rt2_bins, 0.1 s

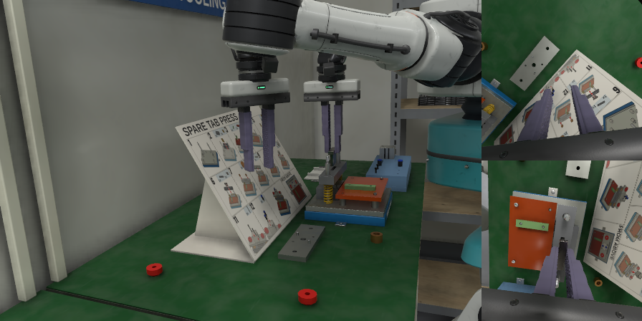R 389 57 158, 0 0 -100, 91 42 0, 13. L 360 340 178, 0 0 -100, 27 96 0, 33. Base. Camera -244 907 370, 74 -64 -22, -66 -75 -6

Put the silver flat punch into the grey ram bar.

0 129 127 126 128 128 128 255 128 128 128 128 128 128 189 128 128 128
